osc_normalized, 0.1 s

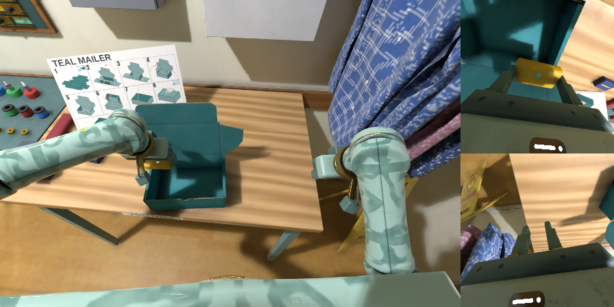R 378 -259 973, 37 0 -93, -1 100 -1, 31. L 471 191 932, 31 -3 -95, 8 100 -1, 81. Base. Camera 110 -4 1457, 58 -3 -82, -5 -100 0

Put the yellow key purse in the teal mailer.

[0.000, 0.000, 0.000, 0.000, 0.000, 0.000, 0.44, 0.006, -0.029, -0.009, 0.008, -0.014, 0.001, -0.44, 0.000, 0.000, 0.000]
